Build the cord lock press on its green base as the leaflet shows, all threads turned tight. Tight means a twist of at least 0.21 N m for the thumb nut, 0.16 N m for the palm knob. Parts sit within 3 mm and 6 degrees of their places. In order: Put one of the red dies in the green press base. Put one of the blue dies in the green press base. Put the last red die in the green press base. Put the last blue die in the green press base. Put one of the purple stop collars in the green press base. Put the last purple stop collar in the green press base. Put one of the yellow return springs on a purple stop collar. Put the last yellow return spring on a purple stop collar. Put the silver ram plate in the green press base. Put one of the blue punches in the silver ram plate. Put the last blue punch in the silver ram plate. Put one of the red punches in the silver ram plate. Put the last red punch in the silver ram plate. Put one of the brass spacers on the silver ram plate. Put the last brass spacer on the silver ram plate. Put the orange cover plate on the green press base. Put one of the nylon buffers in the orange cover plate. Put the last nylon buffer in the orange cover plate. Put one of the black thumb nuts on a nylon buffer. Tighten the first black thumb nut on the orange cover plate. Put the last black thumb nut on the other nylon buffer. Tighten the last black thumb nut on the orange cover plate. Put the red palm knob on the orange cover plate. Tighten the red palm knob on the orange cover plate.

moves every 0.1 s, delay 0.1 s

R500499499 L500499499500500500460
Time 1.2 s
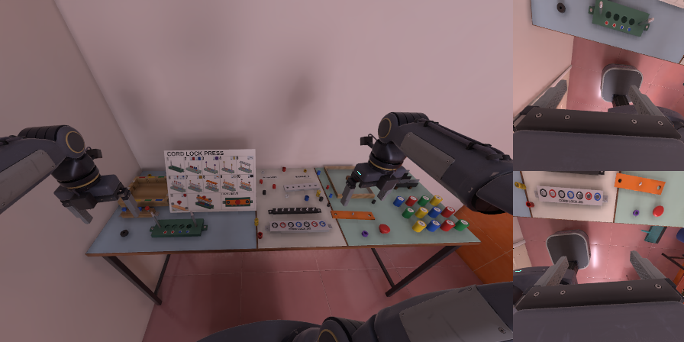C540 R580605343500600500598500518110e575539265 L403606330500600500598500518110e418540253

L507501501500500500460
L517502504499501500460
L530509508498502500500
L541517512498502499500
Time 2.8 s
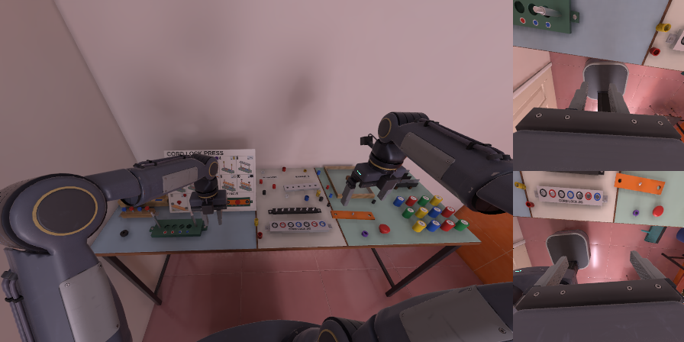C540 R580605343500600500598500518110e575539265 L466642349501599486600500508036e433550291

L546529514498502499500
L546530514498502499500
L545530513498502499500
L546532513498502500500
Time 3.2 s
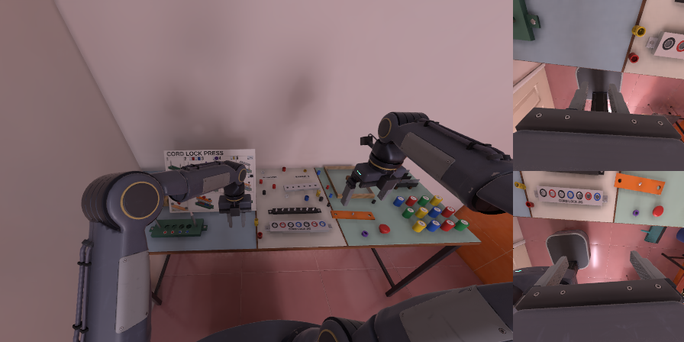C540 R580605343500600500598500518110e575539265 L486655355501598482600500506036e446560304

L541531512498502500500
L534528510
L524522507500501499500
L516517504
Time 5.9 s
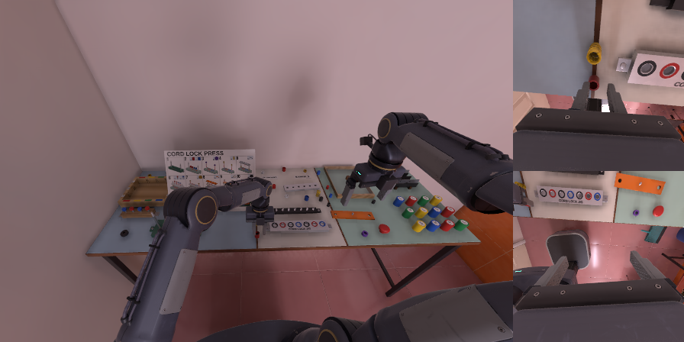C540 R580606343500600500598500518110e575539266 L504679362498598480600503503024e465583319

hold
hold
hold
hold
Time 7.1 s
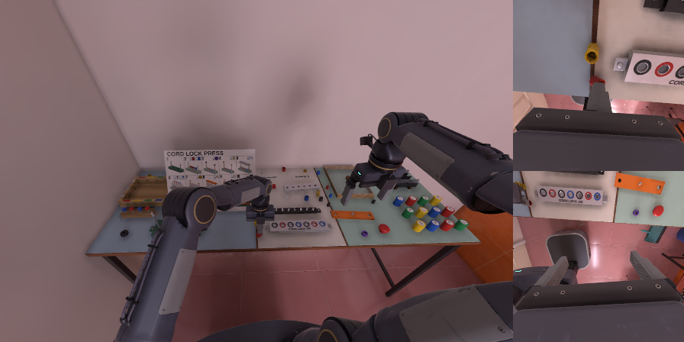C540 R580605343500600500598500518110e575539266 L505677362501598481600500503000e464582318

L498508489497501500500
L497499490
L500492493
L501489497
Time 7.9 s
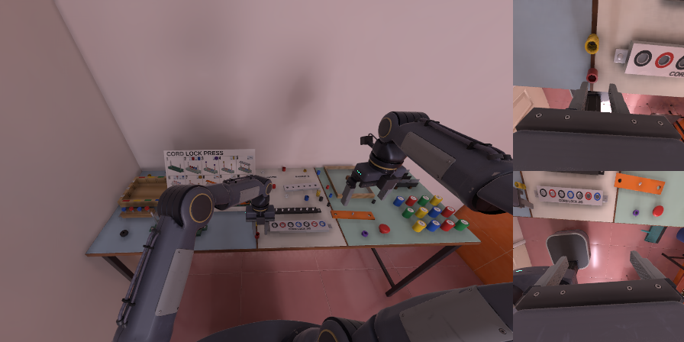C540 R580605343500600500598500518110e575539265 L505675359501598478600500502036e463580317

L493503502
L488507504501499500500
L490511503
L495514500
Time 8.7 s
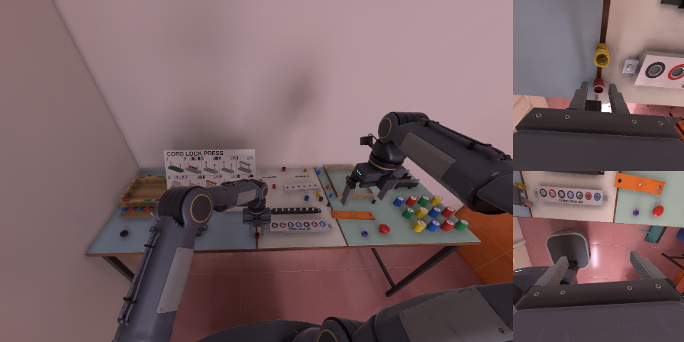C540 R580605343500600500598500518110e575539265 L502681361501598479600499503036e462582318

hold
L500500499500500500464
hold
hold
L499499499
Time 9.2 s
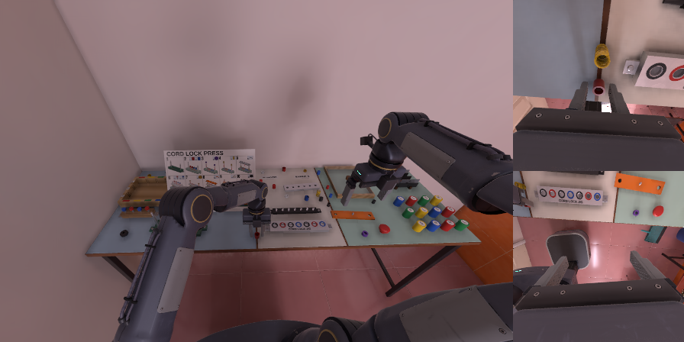C540 R580605343500600500598500518110e575539265 L502681361501598479600500503029e462583319

hold
hold
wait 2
L499487499
L498474499500501500500
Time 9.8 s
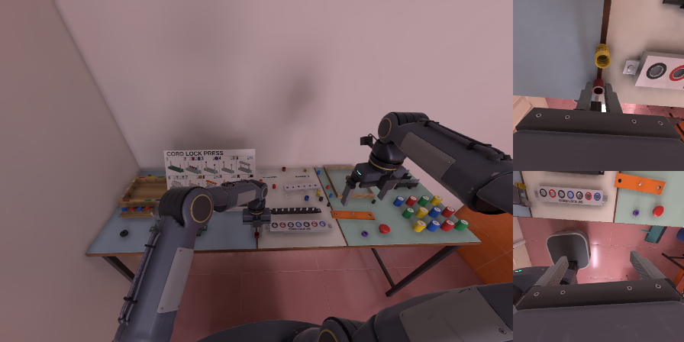C540 R580605343500600500598500518110e575539265 L502681361501598479600500503021e462583319

L489460500500504500500
L477457501500508500500
L462458503500513500500
L454467503500517500500e470483492
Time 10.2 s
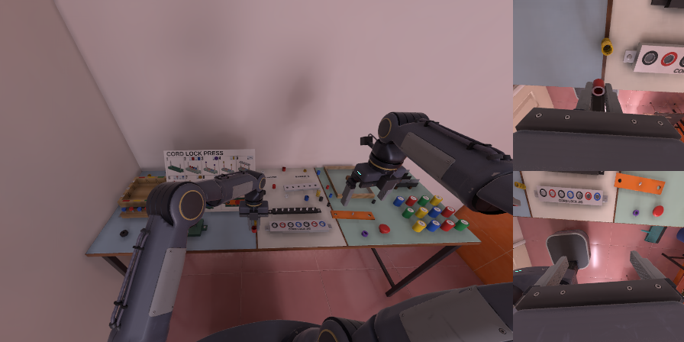C540 R580605343500600500598500518110e575539265 L497667361500598479600500497021e458575315

L448473503500519500500e468486492
L446478504500520500500e469489492
L447482503500520501500
L446484504500520501500
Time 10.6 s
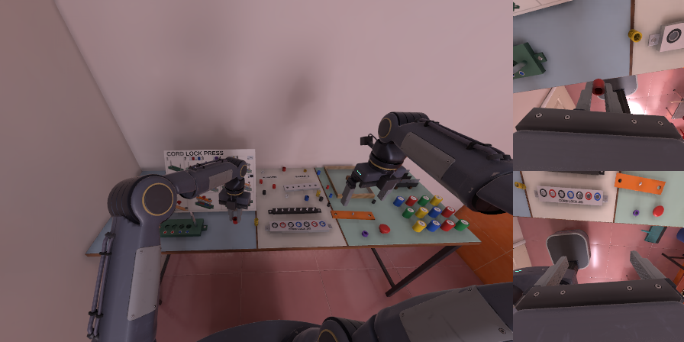C540 R580605343500600500598500518110e575539265 L478656363495598480596499472021e446568311

L447486504500519500500
L446486504500520500500
L446486504500520500500
L446486504500520501500
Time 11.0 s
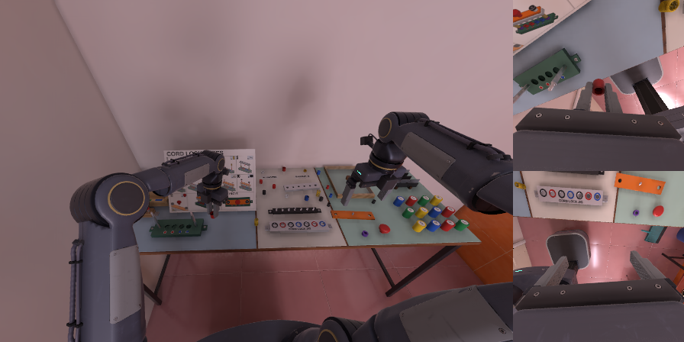C540 R580605343500600500598500518110e575539265 L456650365489598482584499446021e435565307

L446487505500520501500
L447487505500520500500
L446488505500520500500
L446490504500520500500
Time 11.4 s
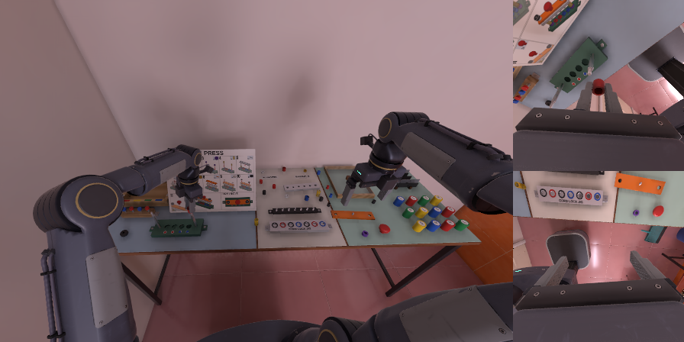C540 R580605343500600500598500518110e575539265 L434644367485598486566500425021e425563303

L448494504500520500500
L449498505500520500500
L455506504501517500500
L464513503501514501500
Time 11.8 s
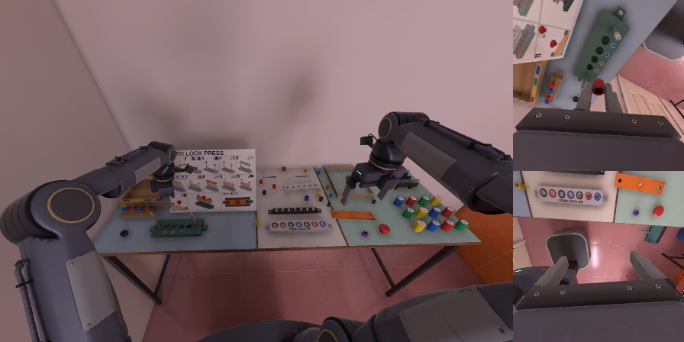C540 R580605343500600500598500518110e575539265 L412642370482598490542499409021e416564300

L477517501500509501500
L490516500
L497509499500501500500
hold
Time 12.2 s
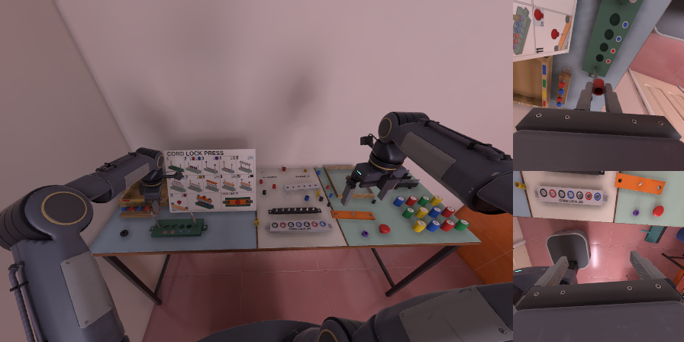C540 R580605343500600500598500518110e575539265 L402648371480598493529499404021e412567300

L500499499
hold
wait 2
L501499499
hold
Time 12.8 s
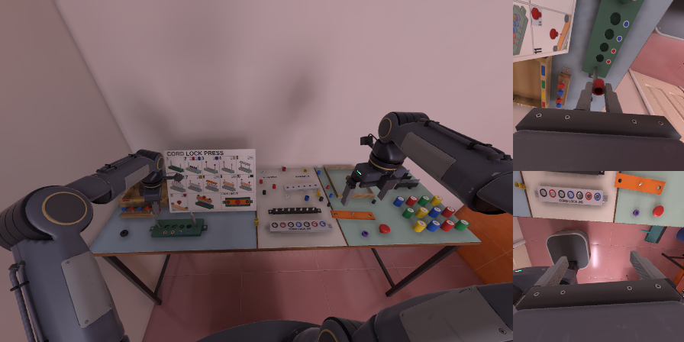C540 R580605343500600500598500518110e575539265 L402649371480598493529499404021e412567300

hold
hold
L501510499
L501522498
L501535498
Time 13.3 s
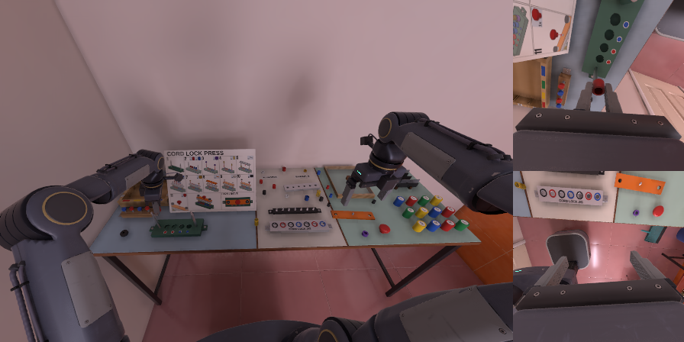C540 R580605343500600500598500518110e575539265 L402650371480598494529500404021e412567300

L500541499
L500540499
L500536499e494517509
L500526499
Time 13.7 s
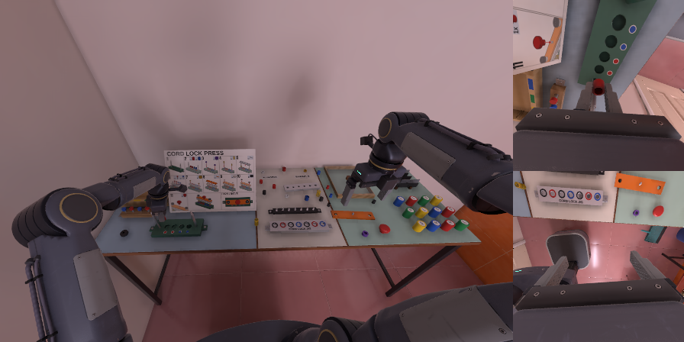C540 R580605343500600500598500518110e575539265 L402666371480598493529499404021e411573304

L500517499
L500507499
L500502499
hold
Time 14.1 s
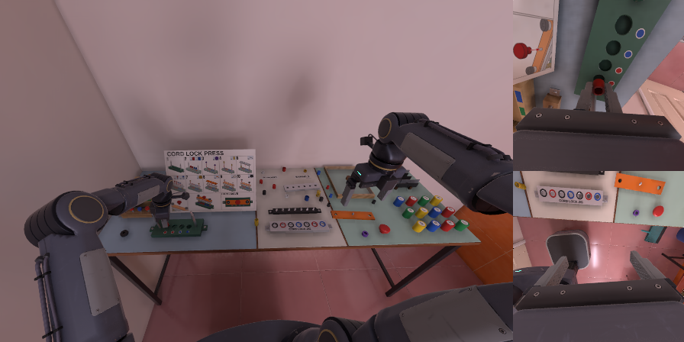C540 R580606343500600500598500518110e575539265 L402674371480598493529499404021e410577307

hold
L500505499
L500510499
L500511499
L500508499501500500500
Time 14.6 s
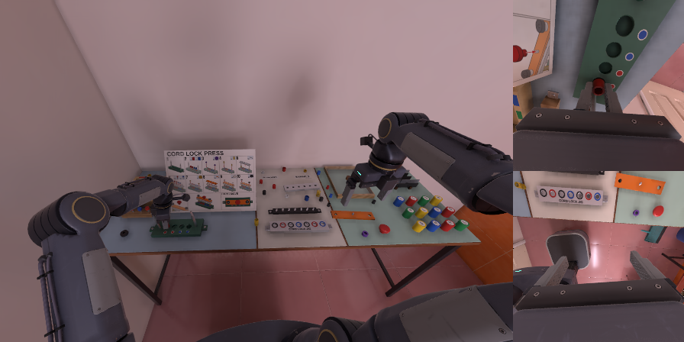C540 R580606343500600500598500518110e575539265 L402677371480598493529499404021e410579307

L500505499
hold
hold
hold
L500499499500500500511
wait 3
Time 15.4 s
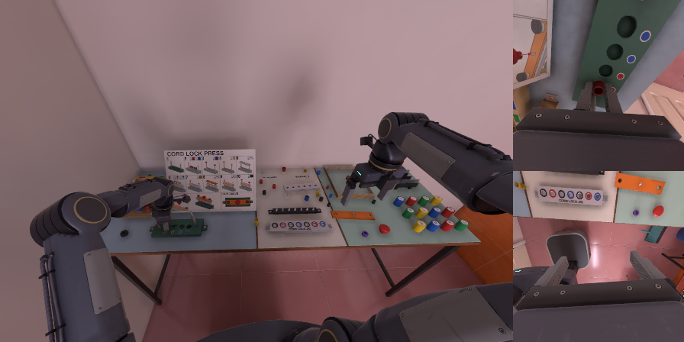C540 R580606343500600500598500518110e575539265 L402679371480598494529500404021e409579308

hold
hold
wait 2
L500489499
L500476499
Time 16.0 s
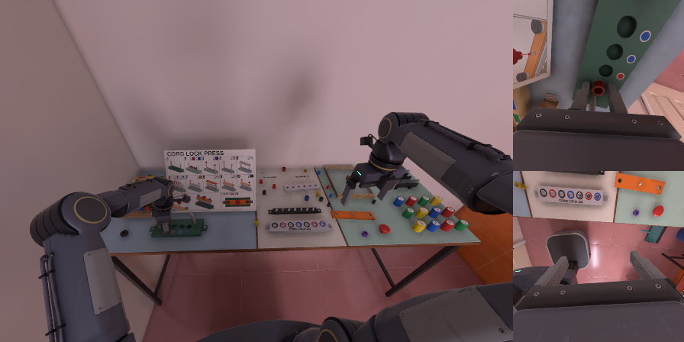C540 R580606343500600500598500518110e575539265 L402679371480598494529500404032e409579308

L500461498
L499454496
L499449491
L498450486
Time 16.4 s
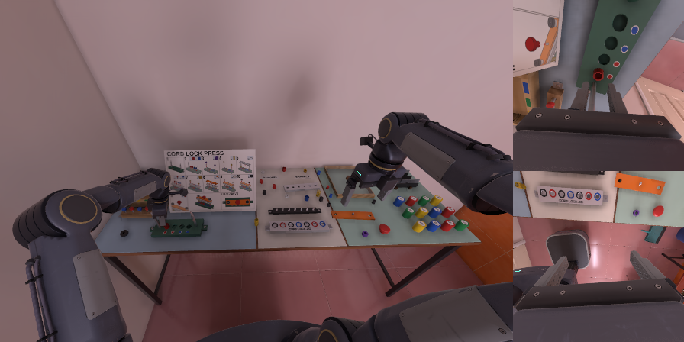C540 R580606343500600500598500518110e575539265 L402665370480598494529500404032e410573303

L492456478
L485466472
L477482474
L473496480
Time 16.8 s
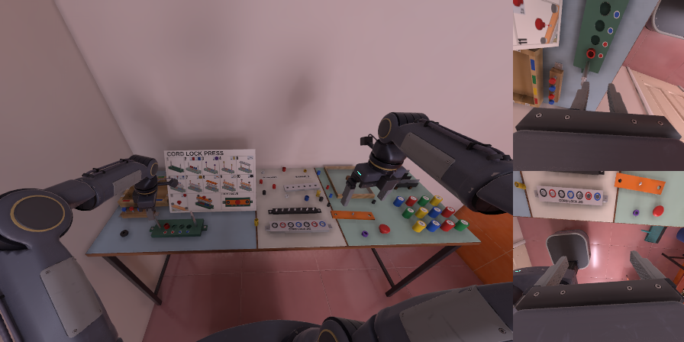C540 R580606343500600500598500518110e575539265 L399648362480598494529500404032e409562292

L475504487
L483505492
L491502496
hold
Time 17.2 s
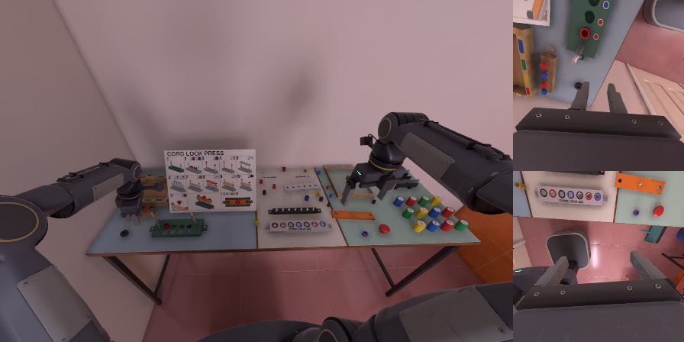C540 R580605343500600500598500518110e575539265 L390647356480598494529500404032e406560287

L500499500
hold
hold
B506504497
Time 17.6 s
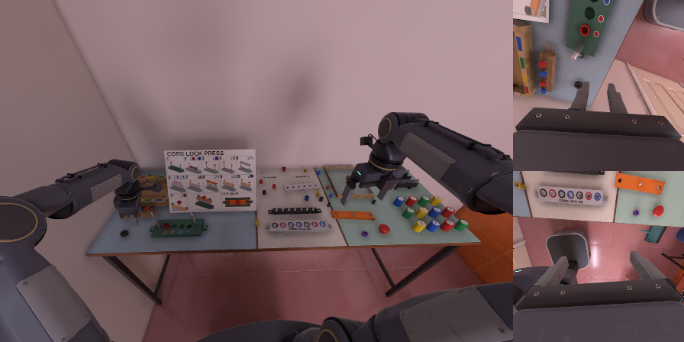C540 R580606343500600500598500518110e575539265 L389648356480598494529500404032e405560287

B516510493
B529517488
B539523484
B547528480
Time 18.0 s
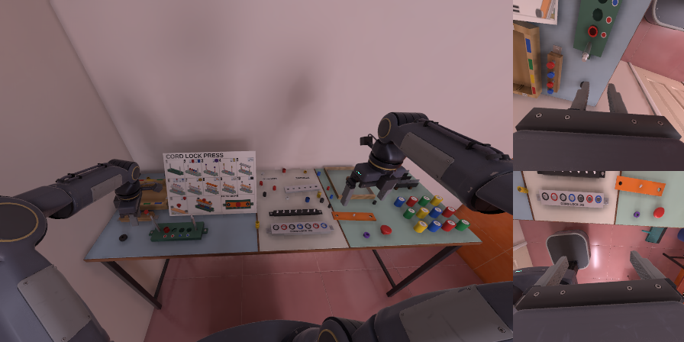C539 R580605343500600500598500518110e575539266 L388647357480598494529500404032e405560289

B552531478
B557534476
B555533477
B552531478
